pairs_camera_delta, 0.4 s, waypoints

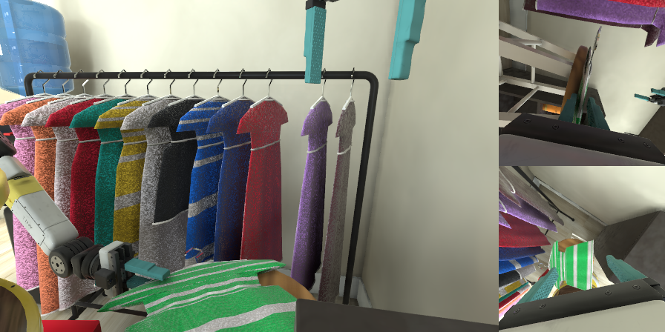R 128 -120 325, -1 97 26, 58 22 -79, 110. L -178 238 523, 93 8 -35, 0 -98 -22, 25. Camera 999, 1 -97 -26

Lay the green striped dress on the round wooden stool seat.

R: rotation rx=+0.1 ry=+0.0 rz=+0.0 | L: position x=-3 y=-1 z=+1 rotation rx=-0.2 ry=+0.1 rz=-0.2 grip=+17
